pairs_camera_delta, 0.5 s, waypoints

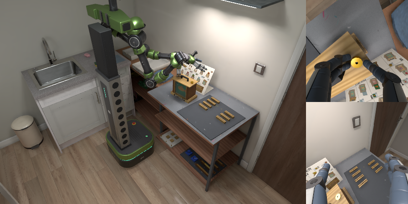R 400 -301 1754, 88 34 32, 4 63 -78, 126, tips 0 -75 146, 12 74 147, -12 74 147. L 245 -266 2103, 4 78 62, -2 -62 78, 28, tips 0 23 145, 12 -22 146, -12 -22 146. Base. Camera 1331, -4 -78 -63

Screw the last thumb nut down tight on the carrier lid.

R: position x=-1 y=+0 z=+0 rotation rx=+0.0 ry=+0.0 rz=-0.1 index index_x=+0 index_y=+0 index_z=+0 middle middle_x=+0 middle_y=+0 middle_z=+0 | L: position x=-1 y=-1 z=+0 rotation rx=+0.1 ry=-2.3 rz=-1.7 grip=-1 thumb thumb_x=+0 thumb_y=-1 thumb_z=+0 index index_x=+0 index_y=+1 index_z=+0 middle middle_x=+0 middle_y=+1 middle_z=+0 | base forward=+0 left=+0 turn_left=+0.0
